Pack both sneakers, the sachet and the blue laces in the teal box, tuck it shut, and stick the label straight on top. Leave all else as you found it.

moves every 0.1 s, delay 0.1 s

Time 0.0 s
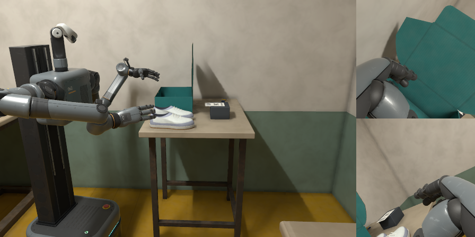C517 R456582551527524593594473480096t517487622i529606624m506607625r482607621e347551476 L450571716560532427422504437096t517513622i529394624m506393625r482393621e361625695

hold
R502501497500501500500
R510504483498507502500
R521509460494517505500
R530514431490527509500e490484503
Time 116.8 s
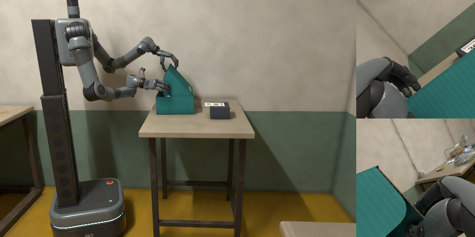C517 R480579669591535521530476408005t517534624i524557625m506555623r486560620e391571604 L484558718527596500404527503055t517490623i527419625m506419624r484419621e376558756

R484497496i501507500m500508501r500505501
R473495492t499497500r500501501 Lt501498500
R467493486t499499500m500502500 L499501500500500499500t500498500r500502500
R469490476500501500500t499499500i500501500m500502500r500501500 L496506500500500496500t500494500i500503500m500501500r501506500
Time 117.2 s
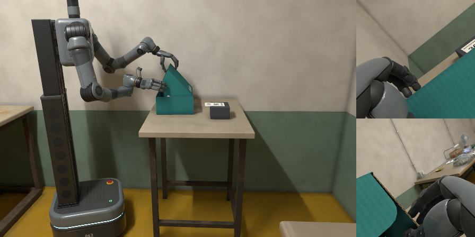C517 R474578667591536521530476408019t517528624i525565625m506564624r486566621e386571601 L484558718527596500404527503055t517490623i527419625m506419624r484419621e376558756

R476487466t500502499i500502500m500503500e482493466 L494513500500500492500t500492500i500504500m500502500
R482486463e485490463 L490520500500500489500i500504500r500505500
R486487465t500499500r500501500e486489466 L488524500500500486500t500493500i500504500m500503500r500502499
R490490474t500499500 L487526501499500485500i500504500m500503500
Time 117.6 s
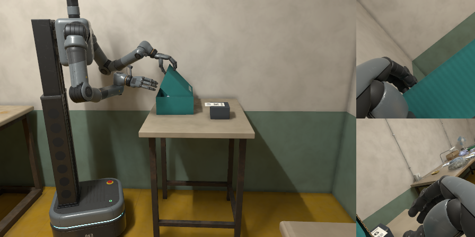C517 R462573655591536520530476408022t517527624i525566625m506566624r486567621e378569588 L482563718536593499407536503049t517486623i526422625m506420624r485424621e367561756

R494493483 L487527501499500484500t501494500i500504500m500503500r500501500
R498497491 L488528501500499483500t501494500i500504500m500503500
L489529500500499484500t501494499i500504499
L490528500500500485500t500494499i500504499m500503500r500501500
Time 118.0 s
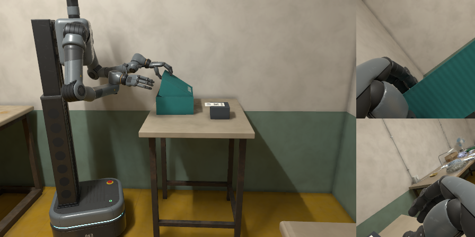C517 R459569646591536520530476408024t517526624i525567625m506567624r486567621e374565580 L476574718560580499420560502043t517483624i526424625m506424624r485425621e344570744

L490527500500501488500t500496500i500502500m500501500
L490523500t500499500i500500501
L491516500500500500500t500501500i500499500m500499500r500499500
L493508500500499507500t500502500i500499500m500498500r500498500e499496521
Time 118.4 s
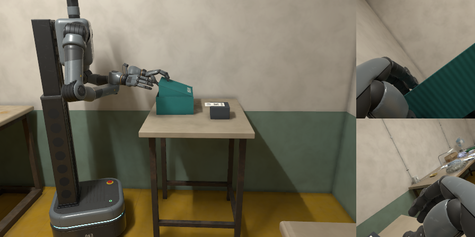C517 R459570646591535520530476408024t517526624i525567625m506567624r486567621e374565580 L472583719570572498428570502043t517483624i526424625m506424625r485426621e334572731

L494502500500500512500t500499500i500501500m500501500r500499500
L495500501500500514500t500499500i500501500m500500499
L495501501500500515500t501501500i500498500m500497500r500497500
L493504500501500513500t501508500i501491500m500491500r499490500
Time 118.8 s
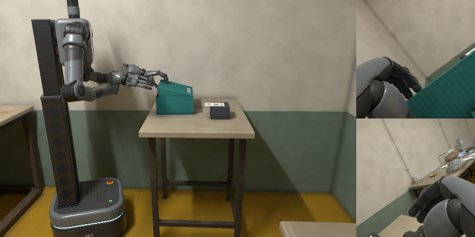C517 R459570646591535520530476408024t517526624i525567625m506567624r486567621e374565580 L469585719557582498418557502048t517486624i526422625m506422625r485424621e339568748

L492507500501500509500t501508500i501490500m500490500
L492512500500500505500t500505500i501492499m500494500
L492516500m500497500
L493519500
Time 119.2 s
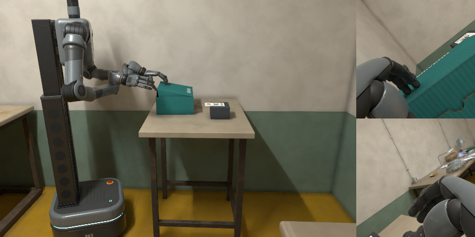C517 R459570646591536520530476408024t517526624i525567625m506567624r486567621e374565580 L466588719547588499412547503065t517493624i527412625m506412625r484415621e339567751

L495519500i500502500m500501500
L497518500i500503501m500503500
L499516500
L499512500i500502500m500504500
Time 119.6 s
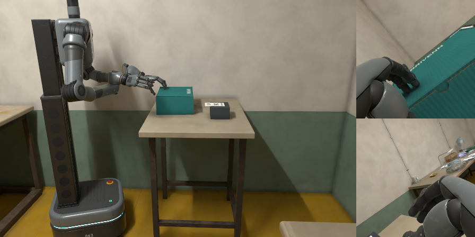C517 R459570646591536520530476408024t517526624i525567625m506567624r486567621e374565580 L464595719547588499412547503066t517493624i527412625m506410624r484414621e336568748

Li500503500m500505500
Lm500508500
Li499505500m500509500
Li499506500m500510500
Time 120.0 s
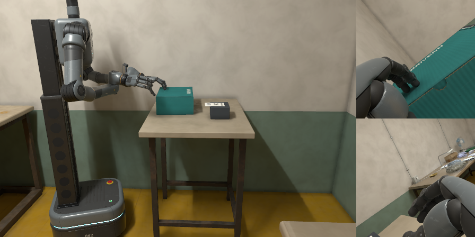C517 R459570646591535520530476408024t517526624i525567625m506567624r486567621e374565580 L463596719549587499413549503067t517493624i527411625m506409624r484414621e334568746

Lm500510501
Li499506500m500511501
R502501500 Li499507500m500512500
Lm500512500
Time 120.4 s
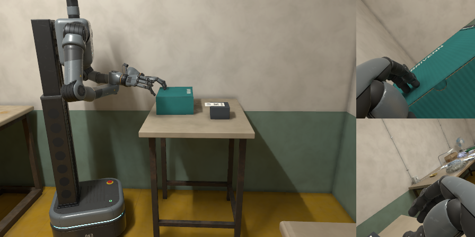C517 R459570646591535520530476408024t517526624i525567625m506567624r486567621e374565580 L464596719549587499413549503066t517493624i527413624m506410624r484414621e334568746

Lm500513500
Lm500514500
hold
R505500503499499500500 L499504500i499506501m500514500
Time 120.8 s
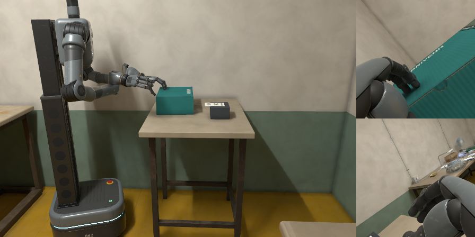C517 R459570646591535520530476408024t517526624i525567625m506567624r486567621e374565580 L464596719549587499413549503065t517493624i527414624m506410625r484414621e335568746

R511499507497496500500 L499493500m500515499
R519497512495493499500 L502482499t500498500i500502500m500507499r500501500e509494517
R526496517492490499500 L507471498t500494500i500501500m500499500
R530496520490488499500i500501500 L512470496t500488499i500505499m500496500r500504500
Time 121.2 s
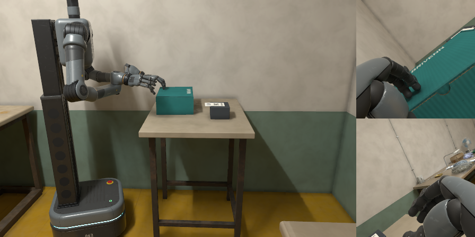C517 R463569649590536524534472410024t517526624i525567625m506567624r486567621e377565580 L464592719547588499412547503056t517493624i527419625m506422624r484414621e336567749

R532495521489487499500e531494499 L515479493t500483498i499509499m500500499r500503500
R531496521490487497500t500499500m500501500r500501500e531492497 L516488492t500499500i500502500m500503500r500504500
R528497519491487494500 L516493493t500504500i500498500r500503500
R523498516492487492500 L513495495t500504501i500499501m500504501r500505500
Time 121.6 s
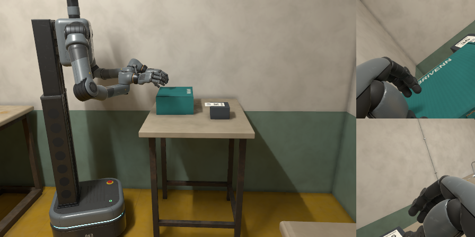C517 R477567658586538534549458423024t517526624i525567625m506567624r486567621e390563580 L469583716547588499412547503041t517479623i526425624m506419624r484418621e345567752

R518499512493488492500 L508497497499501499500t500496500i500503500m500499500
R513500509494490493500 L505498498t500499500i500502500m500502500r500502500
R509499506496492495500 L505499498t500497500i500503500m500502500r500504500
R506500503497495497500 L505499498t500488498i499507499m500506499r501506500
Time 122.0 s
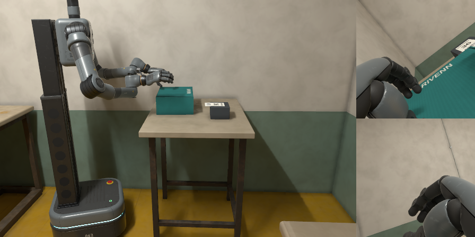C517 R485567664583533544555445438025t517526624i525568625m506568625r486568621e398559577 L474581714547588498412547503043t517482623i526424625m506420625r485422621e349567751

R502500501 L505500498t500499500i500502500m500502500r500502500
L507500497t500497500i500505500m500505500r500505500
L510499495t500500501m500504500r500504500
L509499495m500505500
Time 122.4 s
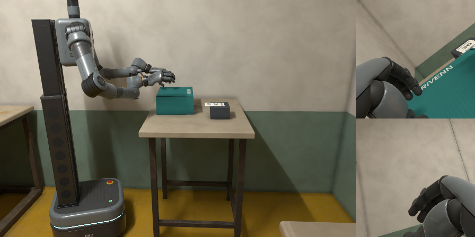C517 R487566665582532547556442442025t517526624i525568625m506568625r486568621e400558576 L477581713547588498412547503034t517478623i526429625m506426625r485428621e353567749

L505500498t500496500i500503500m500501500
Lt500489497i499507498m500503499
Lt500499500i500501500m500501500
Lt500503500i500497500m500502500
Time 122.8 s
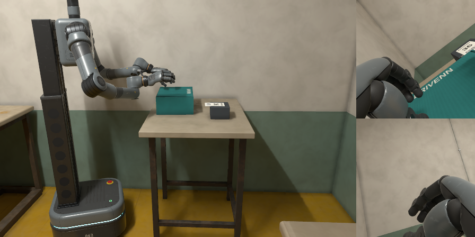C517 R487567665582532547556442442025t517526624i525568625m506568625r486568621e400558576 L479581712547588498412547503025t517473623i525434624m506429624r485430621e355567749

hold
hold
hold
R499499500
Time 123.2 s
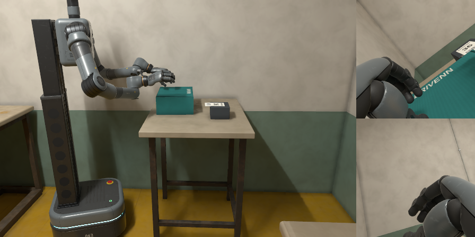C517 R487566665582532547556442442025t517526624i525568625m506568625r486568621e400558576 L479581712547588498412547503028t517476623i526431624m506431624r485430621e354567749

hold
hold
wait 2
L500499500
Re502503499 Le502503502
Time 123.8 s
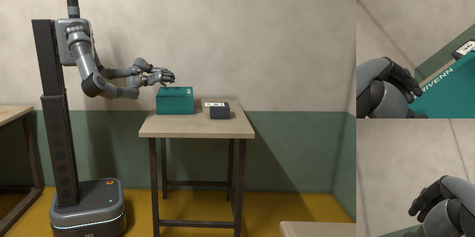C517 R487566665582532547556442442025t517526624i525568625m506568625r486568621e399558576 L479581712547588498412547503028t517476623i526431624m506431624r485430621e354567749

Re503506498 Le503506503
Re502509498 Le503509503
Re501510499 Le504510503
R500499500e501512499 Le504511504
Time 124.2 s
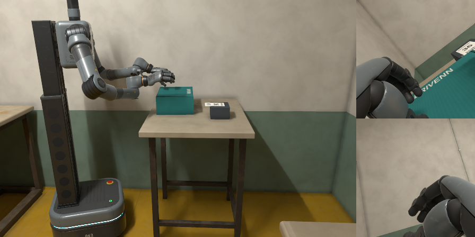C517 R486566665582532547557442442025t517526624i525568625m506568625r486568621e400561575 L479581712547588498412547503028t517476623i526431624m506431624r485430621e356571750

Re502513499 Le505512504
Re502515498 L500499500e506514504
Re502516499 Le507515504
R500499500e503517499 Le507516505
